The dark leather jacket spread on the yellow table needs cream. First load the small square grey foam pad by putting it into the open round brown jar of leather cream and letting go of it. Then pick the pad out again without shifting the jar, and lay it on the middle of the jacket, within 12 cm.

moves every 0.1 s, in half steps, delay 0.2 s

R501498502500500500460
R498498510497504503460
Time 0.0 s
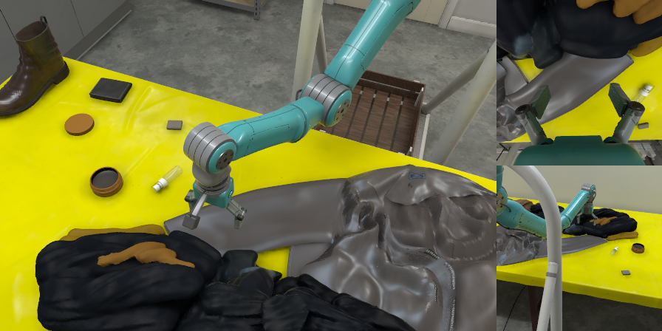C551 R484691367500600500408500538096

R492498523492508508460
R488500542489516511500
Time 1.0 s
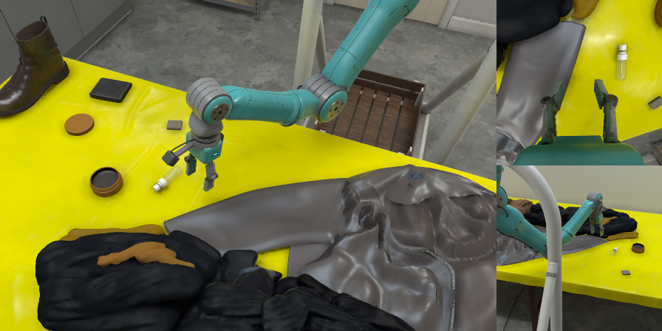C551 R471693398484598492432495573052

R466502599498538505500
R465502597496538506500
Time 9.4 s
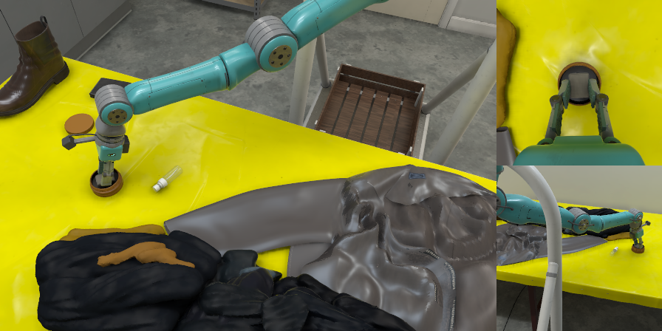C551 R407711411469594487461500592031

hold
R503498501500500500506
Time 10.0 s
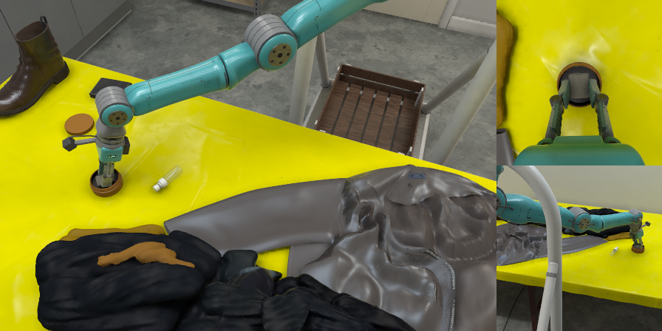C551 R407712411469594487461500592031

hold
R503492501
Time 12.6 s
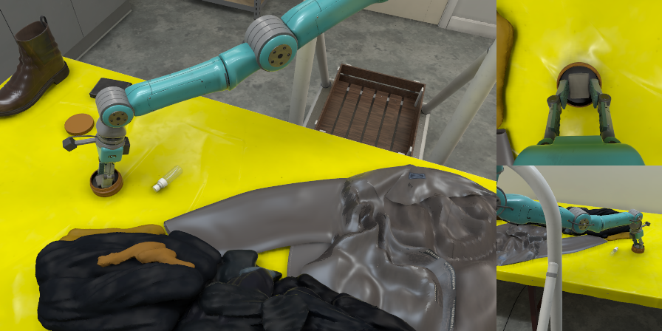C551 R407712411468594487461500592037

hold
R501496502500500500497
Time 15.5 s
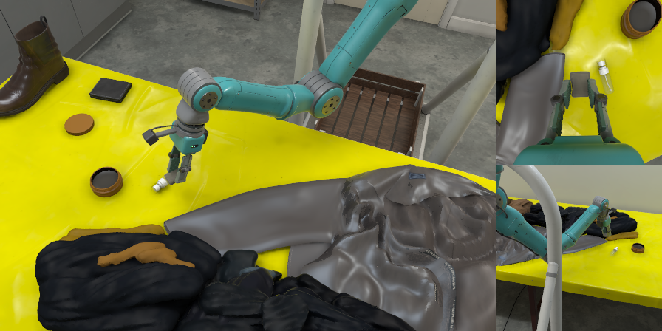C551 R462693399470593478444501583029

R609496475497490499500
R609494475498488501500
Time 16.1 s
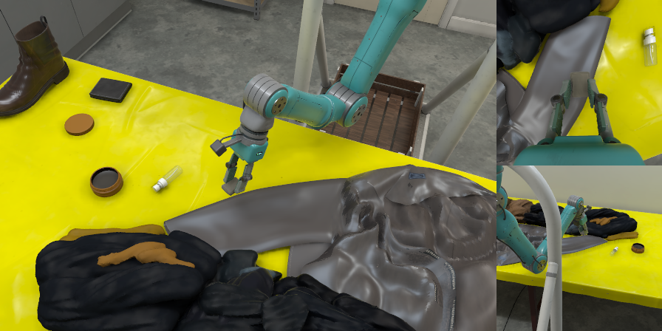C551 R497691391472592473434501575029

R609496475500488500500
R607496476499488498500
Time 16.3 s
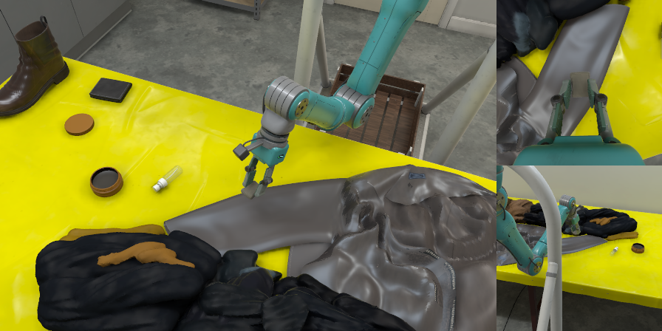C551 R509691388473592471431502572029

R609496475497488499500
R609496475498488501500
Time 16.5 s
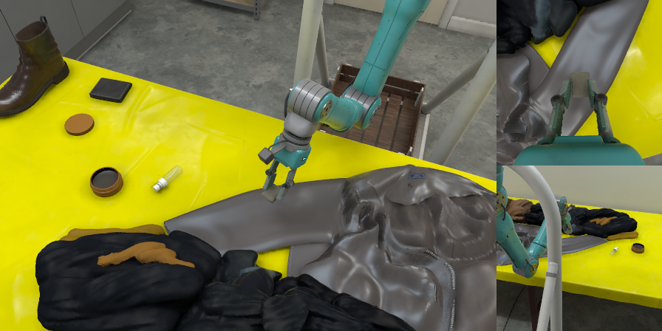C551 R521691385474592470428502569029

R608496474498488501500
R606496474497488499500
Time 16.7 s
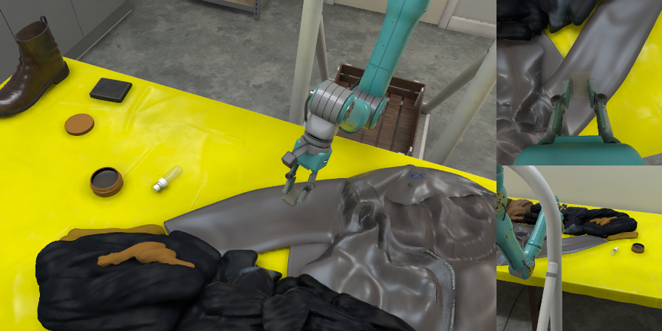C551 R533691383475592469425502566029

R607496476497488499500
R607494476498488501500
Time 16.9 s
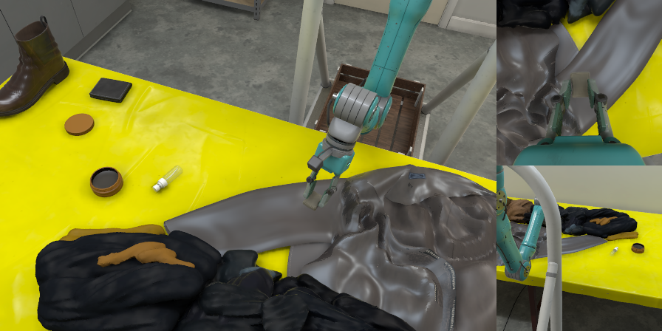C551 R544690380476591467422502562029

R608494474500488500500
R606496474499488498500
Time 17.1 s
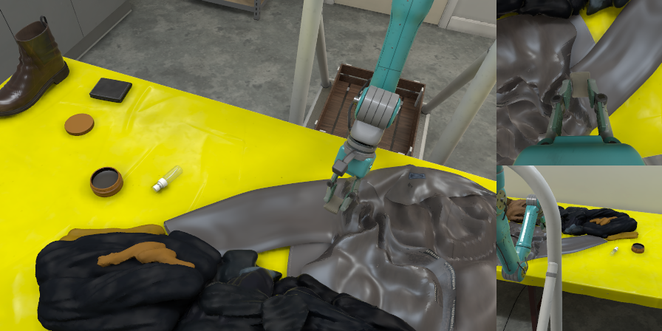C551 R556690377477591465419502559029

R595496479497490499500
R584496482497490499500
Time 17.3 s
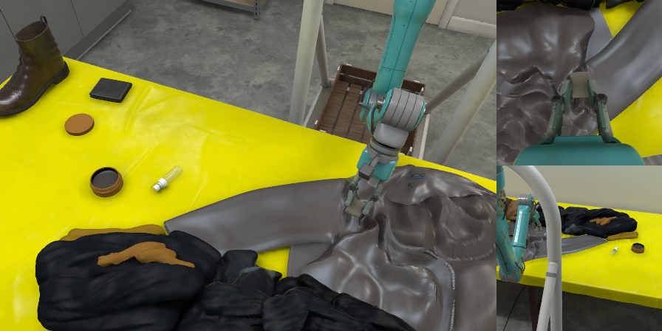C551 R568690374478591464417502555029

R565496485
R548498490500494500500
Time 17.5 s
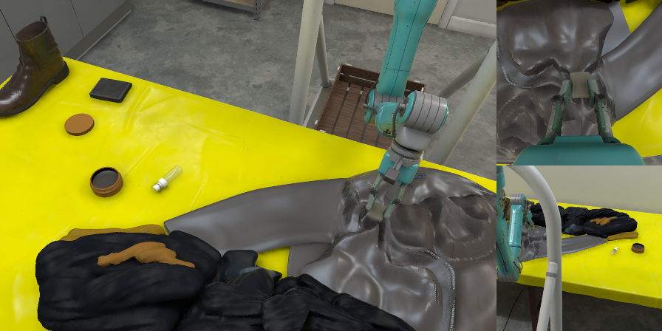C551 R579689372480591463415502552029

R526498495
hold
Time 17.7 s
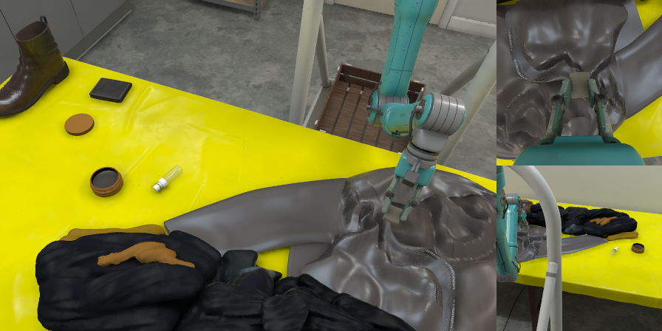C551 R587689370481590462413502550029

R501496502499500498500
R499498503
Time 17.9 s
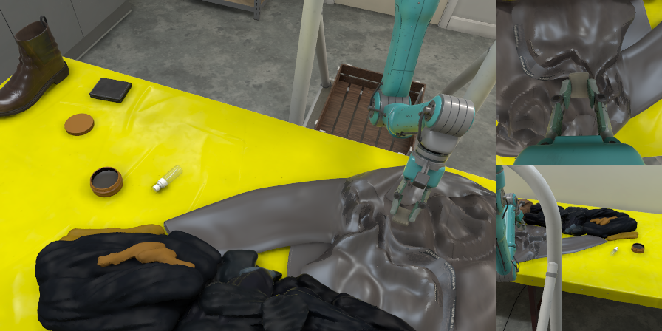C551 R590689369481590462412502548029

R501500502
R507512501502500499500
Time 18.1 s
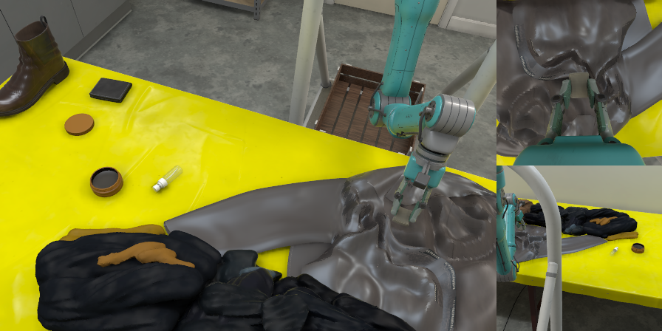C551 R590689369481590462412502548029

R515526500506500499500
R520538500510502498500
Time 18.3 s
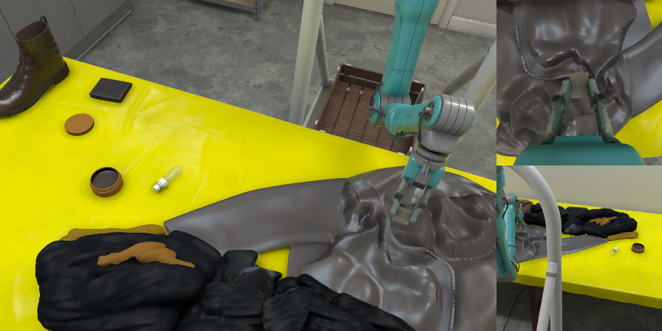C551 R590689369482590462413503548029

R522546500510502498500
R517548499507500497500
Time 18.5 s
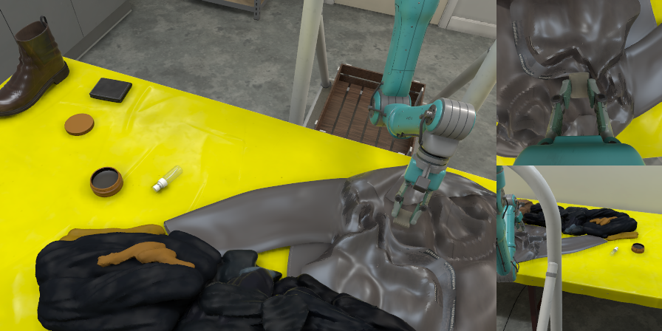C551 R592692369482591464412502548029

R513548501506500498500
R509542501
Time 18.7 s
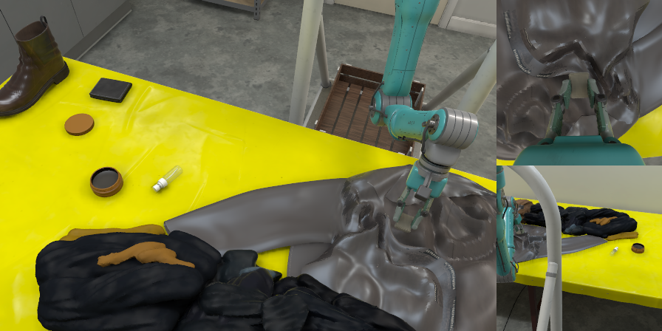C551 R594698369482593468413500549029

R505532502
R501522502
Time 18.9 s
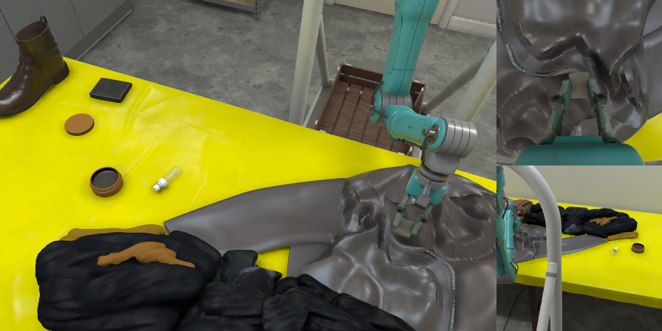C551 R595703369483594470413500549029

R499512503
R499506503
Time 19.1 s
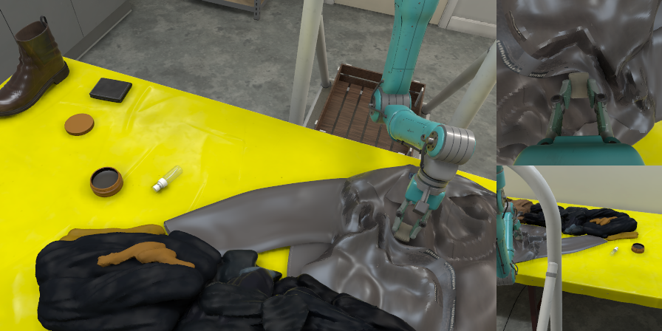C551 R596708369483594470413500549029

hold
R501498502
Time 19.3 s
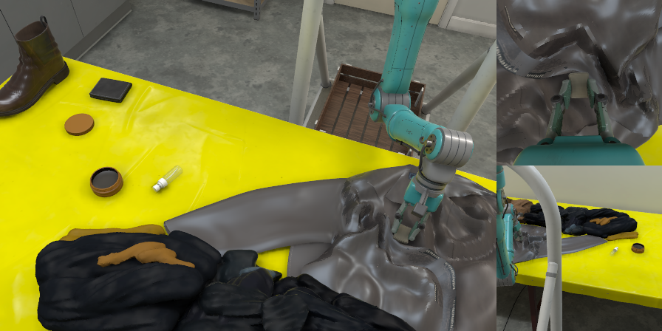C551 R596709369483594470413500549029

hold
hold
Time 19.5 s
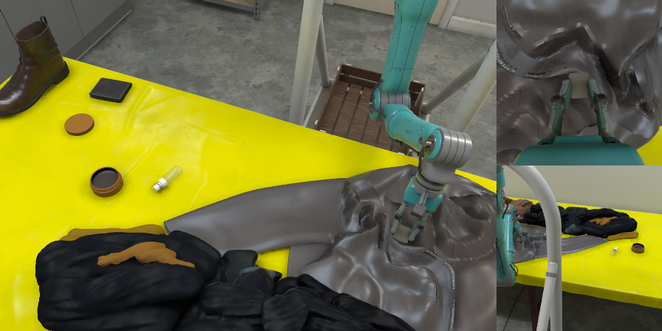C551 R596710369483594470413500549029

hold
hold
R499498503
hold
R499498503
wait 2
R501498502500500500527
hold
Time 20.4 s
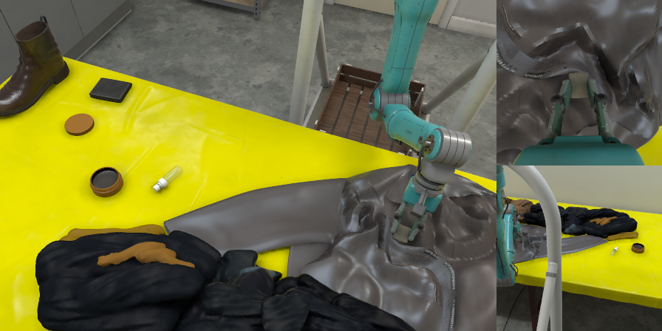C551 R596710369483594470413500549029

hold
hold
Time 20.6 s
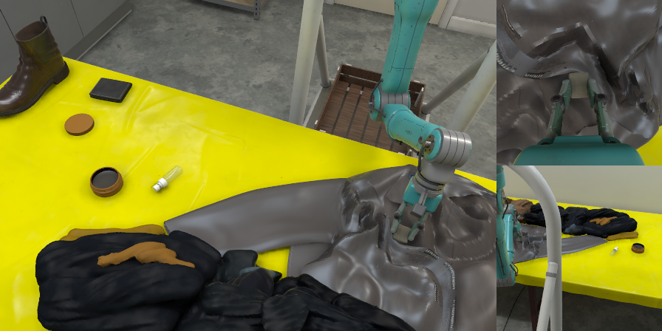C551 R596710369483594470413500549029

hold
hold
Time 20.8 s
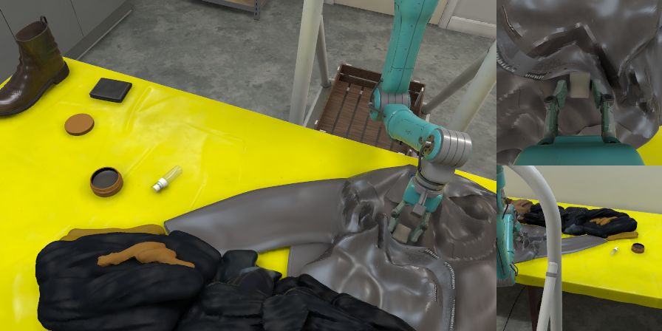C551 R596710369483594470413500549053

R501490502
R501476502
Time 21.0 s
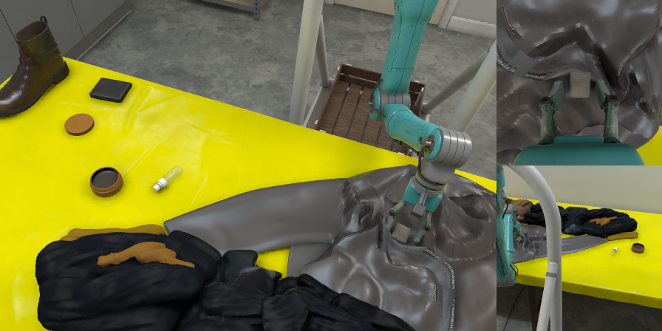C551 R596710369483594470413500549056

R501458502498500501500
R502444506496500502500
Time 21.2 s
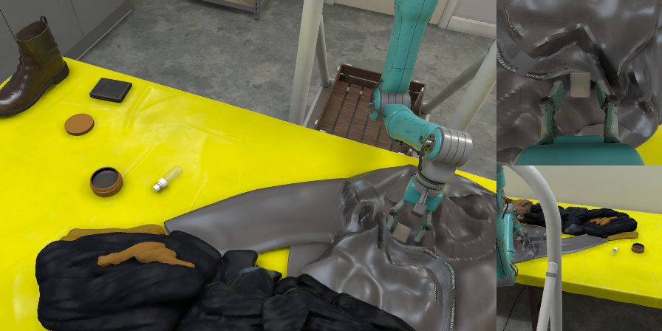C551 R596709369483594470413500549056

R505434511492500501500
R508428514486498502500
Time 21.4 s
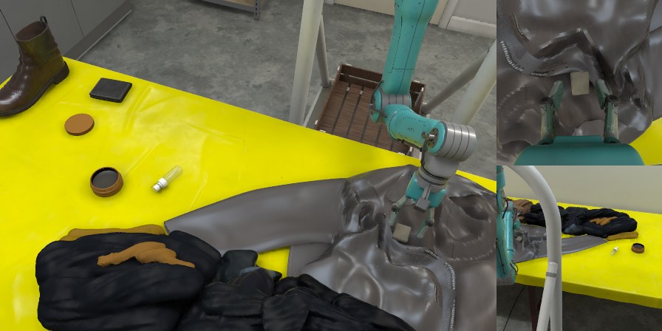C551 R596703369483594469413500549056

R509432516484498503500
R509444516486498504500
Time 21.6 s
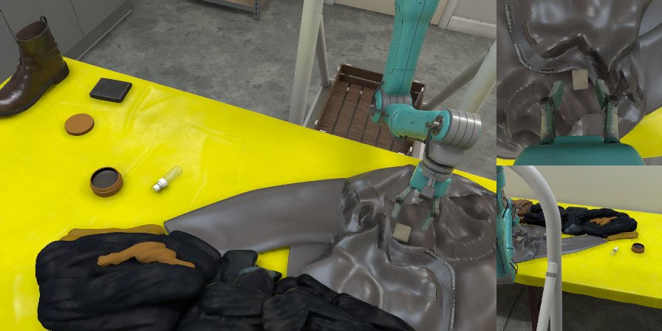C551 R597696370482592465413502549056

R507462512490498502500
hold
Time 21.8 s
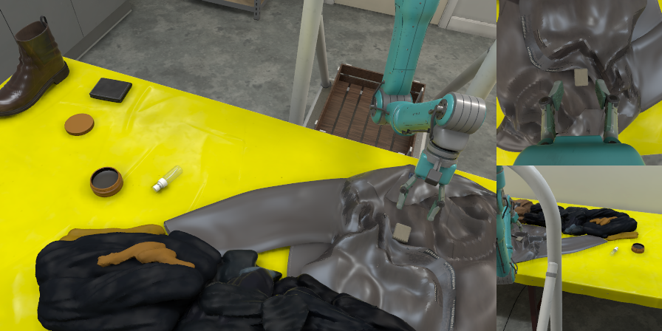C551 R598689372482590460412504548056

hold
hold
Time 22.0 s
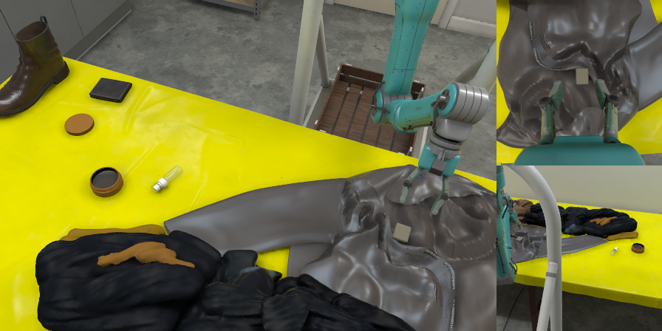C551 R598686373482588457412505547056

hold
hold
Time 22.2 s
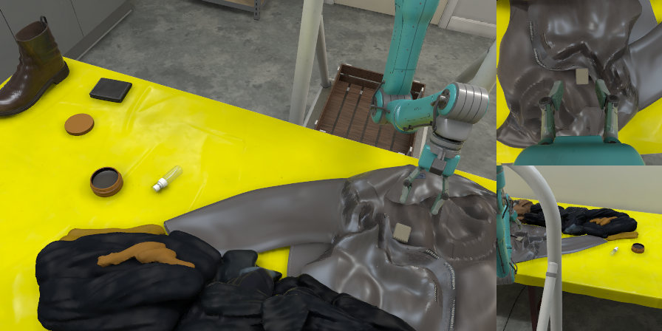C551 R598686373482588457412505547056

hold
hold
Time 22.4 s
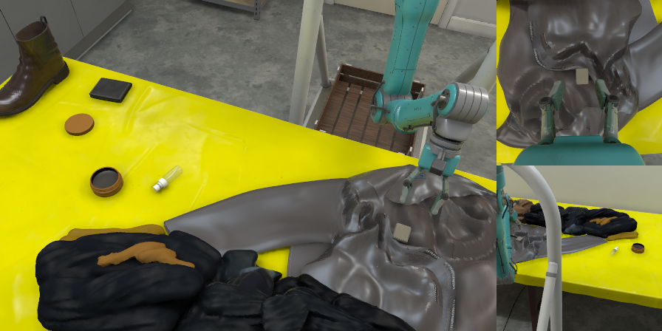C551 R598686373482588457412505547056

hold
hold
